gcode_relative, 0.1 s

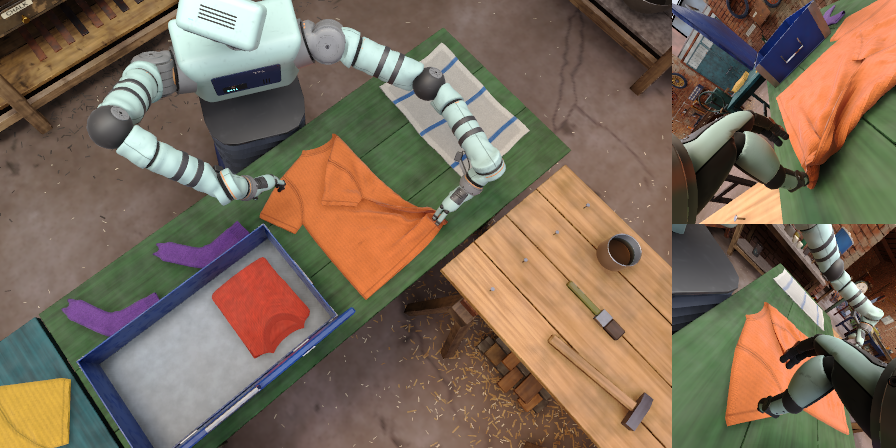R 422 -25 127, 0 0 -100, -21 98 0, 55, tips 13 5 105, 18 73 106, 4 73 106. L 595 447 79, 4 -10 -99, -54 83 -11, 50, tips 13 -8 105, 18 -71 105, 3 -71 105. Base. Camera 977 -9 1470, -29 10 -95, 27 96 2

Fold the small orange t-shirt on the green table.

T1 G91 G1 X0.0 Y0.0 Z0.0 A0.0 B0.0 C0.0 S55.7
T2 G91 G1 X1.3 Y0.3 Z5.2 A1.8 B0.5 C1.5 S50.2
